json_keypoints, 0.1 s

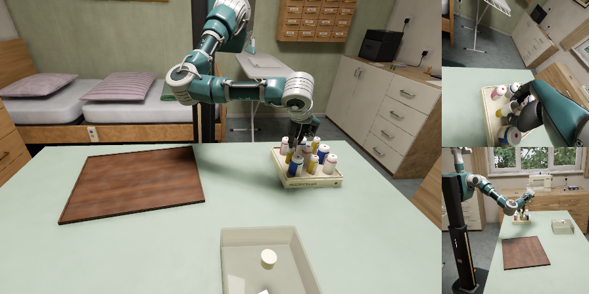R 353 -407 120, 0 0 -100, 42 91 0, 21, tips 15 29 124, 24 66 125, 7 64 125, -10 43 55, -22 42 51. Base. Camera 286 -1066 487, -22 81 -54, 96 27 3
{"arm": {"points": [353.9, -407.1, 239.9, 344.8, -425.6, 119.9, 362.0, -388.3, 119.9], "thumb": [15.0, 29.1, 124.1], "index": [23.5, 66.3, 125.5], "middle": [6.5, 64.1, 125.0], "ring": [-9.9, 43.5, 55.4], "little": [-22.2, 42.1, 50.7]}, "base": [0.0, 0.0, 0.000]}

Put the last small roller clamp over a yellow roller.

{"arm": {"points": [353.9, -406.3, 217.2, 347.8, -418.1, 97.3, 358.9, -394.2, 97.2], "thumb": [16.1, 39.7, 121.2], "index": [22.6, 59.6, 123.7], "middle": [5.6, 60.5, 123.8], "ring": [-10.0, 43.7, 55.2], "little": [-21.7, 41.6, 51.4]}, "base": [-0.2, -0.1, 0.000]}
